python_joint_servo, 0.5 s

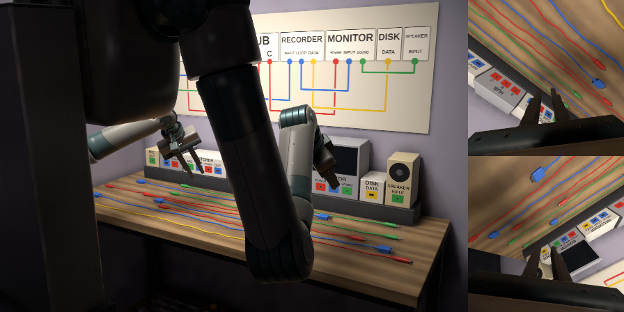R joints 3 15 -17 129 1 -83 60, 573 -199 162, 71 3 -70, 41 79 46, 25. L joints 7 31 -23 122 10 -87 87, 562 289 106, 56 7 -82, -68 60 -41, 25. Torso joints 923. Base. Camera -452 -719 515, 75 62 -24, 63 -77 -3
right.servo_j([0.048, 0.257, -0.296, 2.245, 0.014, -1.446, 1.049])
right.gripper.move(0.025)
left.servo_j([0.124, 0.533, -0.410, 2.129, 0.170, -1.510, 1.526])
left.gripper.move(0.025)
torso.move(0.923)
base.move(0.000, 0.000, 0.000)

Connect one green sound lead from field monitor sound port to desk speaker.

right.servo_j([0.045, 0.259, -0.294, 2.248, 0.016, -1.445, 1.049])
left.servo_j([0.123, 0.532, -0.411, 2.132, 0.168, -1.513, 1.527])
base.move(0.015, 0.027, -0.007)
